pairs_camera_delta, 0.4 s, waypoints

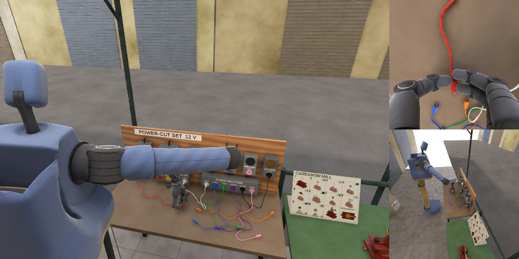R -91 507 1569, 14 91 39, 48 -41 78, 3, tips 0 -16 158, 15 6 160, -15 15 160. Base. Camera 1197, -1 -89 -46

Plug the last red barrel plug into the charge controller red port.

position x=-73 y=-25 z=-10 rotation rx=-0.7 ry=-23.0 rz=-12.1 grip=-3 thumb thumb_x=+0 thumb_y=+8 thumb_z=-3 index index_x=+0 index_y=-8 index_z=-4 middle middle_x=+0 middle_y=-8 middle_z=-3 | base forward=+0 left=+0 turn_left=+0.0
